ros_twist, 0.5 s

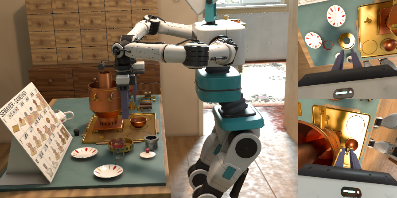R 445 99 155, 0 0 -100, -100 0 0, 19. L 459 360 166, 0 0 -100, 0 -100 0, 27. Base. Camera 353 1909 675, 1 -96 -28, -100 0 -4

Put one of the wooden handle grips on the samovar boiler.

right_twist: {linear: {x: -0.016, y: -0.059, z: 0.094}, angular: {x: -0.01, y: 0.00, z: 0.18}}
right_gripper: {position: 0.019}
left_twist: {linear: {x: -0.073, y: -0.167, z: -0.040}, angular: {x: 0.00, y: 0.00, z: 0.00}}
left_gripper: {position: 0.032}
cmd_vel: {linear: {x: 0.000, y: 0.000}, angular: {z: 0.000}}
